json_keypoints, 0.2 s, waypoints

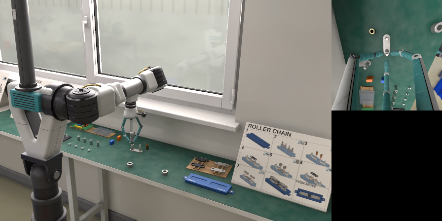R 629 -29 59, 0 0 -100, -87 48 0, 27, tips 0 -20 200, 17 10 200, -17 10 200. Base. Camera -847 -948 893, 84 41 -35, 44 -90 1
{"arm": {"points": [629.1, -29.1, 179.5, 649.2, -40.7, 59.4, 608.3, -18.1, 59.5], "thumb": [0.0, -19.6, 199.8], "index": [17.3, 9.6, 199.8], "middle": [-17.4, 9.5, 199.8]}, "base": [0.0, 0.0, 0.000]}

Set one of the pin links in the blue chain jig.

{"arm": {"points": [628.6, -31.3, 159.7, 648.7, -43.0, 39.7, 607.8, -20.4, 39.7], "thumb": [0.0, -19.8, 199.8], "index": [17.3, 9.5, 199.8], "middle": [-17.3, 9.5, 199.8]}, "base": [0.0, 0.1, 0.000]}
